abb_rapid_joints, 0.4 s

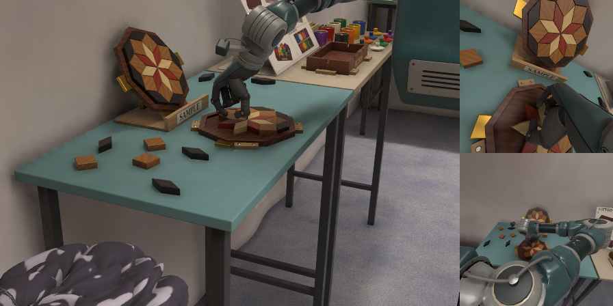R joints 87 48 -104 122 52 -83 105, 474 -121 28, -14 8 -99, 90 -40 -16, 16, tips 18 25 107, 18 67 108, 7 45 63, -10 42 56, -22 42 51. Torso joints 646. Base. Camera -24 1041 479, 37 -85 -39, -92 -40 1
MoveAbsJ [87.3,47.9,-103.9,122.4,51.6,-82.7,105.0], vmax, fine, tool0;
g_MoveTo 16.2;
Set_thumb [17.8,24.5,107.2];
Set_index [17.5,66.9,108.4];
Set_middle [6.7,44.6,63.4];
Set_ring [-10.1,42.2,56.0];
Set_little [-22.0,41.9,50.6];
Set_torso [646.4];
Set_base [0.0,0.0,0.0];

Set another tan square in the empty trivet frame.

MoveAbsJ [88.6,37.0,-102.7,115.5,53.9,-88.7,112.6], vmax, fine, tool0;
g_MoveTo 32.4;
Set_thumb [15.6,14.3,108.2];
Set_index [15.5,79.2,108.4];
Set_middle [6.7,43.6,73.4];
Set_ring [-10.1,40.2,61.9];
Set_little [-20.9,39.7,58.2];
Set_base [0.0,0.1,0.0];
